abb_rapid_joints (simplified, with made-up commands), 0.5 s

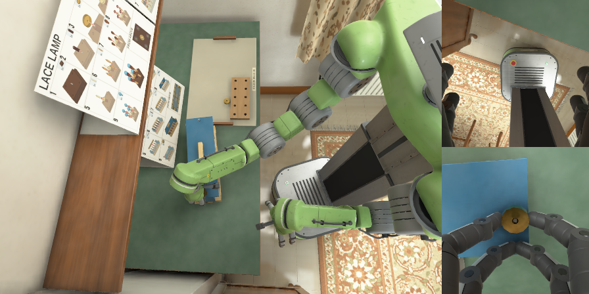R joints -14 30 29 56 116 152 54, 626 -64 153, 0 0 -100, 23 97 0, 22, tips 18 -19 146, 18 19 146, -18 5 145, -18 -5 145. L joints -16 -55 94 81 104 165 -150, 374 120 177, 1 0 -100, 0 -100 0, 126, tips 18 74 147, 18 -74 147, -18 -74 147, -18 74 147. Torso joints 751. Base. Camera 514 168 1213, -2 -34 -94, -96 27 -8
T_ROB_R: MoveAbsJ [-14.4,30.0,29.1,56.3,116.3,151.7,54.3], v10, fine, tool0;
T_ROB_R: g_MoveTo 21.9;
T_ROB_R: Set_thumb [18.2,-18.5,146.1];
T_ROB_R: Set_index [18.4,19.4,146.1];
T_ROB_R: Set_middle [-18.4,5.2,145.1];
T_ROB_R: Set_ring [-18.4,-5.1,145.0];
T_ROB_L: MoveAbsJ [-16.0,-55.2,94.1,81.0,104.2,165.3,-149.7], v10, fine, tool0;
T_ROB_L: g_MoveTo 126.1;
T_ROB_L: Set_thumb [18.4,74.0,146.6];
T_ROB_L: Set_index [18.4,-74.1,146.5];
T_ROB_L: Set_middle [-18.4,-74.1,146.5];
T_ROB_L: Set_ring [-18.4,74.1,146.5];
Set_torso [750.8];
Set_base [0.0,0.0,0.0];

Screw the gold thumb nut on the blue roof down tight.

T_ROB_R: MoveAbsJ [-13.4,29.3,23.8,65.8,107.5,161.6,102.9], v80, fine, tool0;
T_ROB_R: g_MoveTo 7.3;
T_ROB_R: Set_thumb [18.3,-3.7,139.4];
T_ROB_R: Set_index [18.4,-2.2,136.5];
T_ROB_R: Set_middle [-18.4,-13.8,134.3];
T_ROB_R: Set_ring [-18.4,13.7,134.1];
T_ROB_L: MoveAbsJ [-15.9,-55.2,94.1,81.0,104.3,165.3,-149.7], v10, fine, tool0;
Set_base [0.0,0.1,0.0];
